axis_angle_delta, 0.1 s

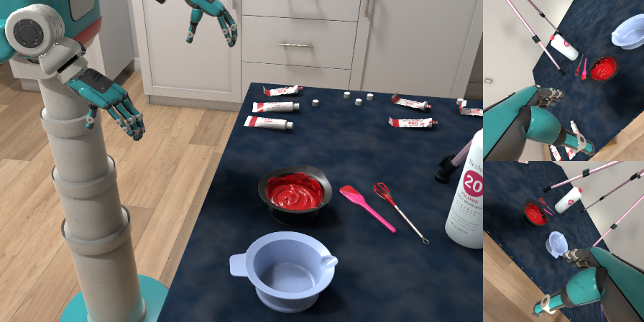R 220 -239 244, 0 0 -100, 100 0 0, 63, tips 10 -8 81, 14 69 82, 3 70 83, -8 70 80, -19 69 68. L 300 18 283, 0 0 -100, -100 0 0, 63, tips 10 8 81, 14 -69 82, 3 -70 83, -8 -70 80, -19 -69 68. Camera 511 -790 601, -15 81 -57, 98 19 0

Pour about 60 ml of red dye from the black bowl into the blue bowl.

right position: -0.1 0.0 -2.4; rotation: -0.08 1.00 0.00 0.5
left position: 0.0 0.0 -2.3; rotation: -0.33 -0.89 -0.32 0.1
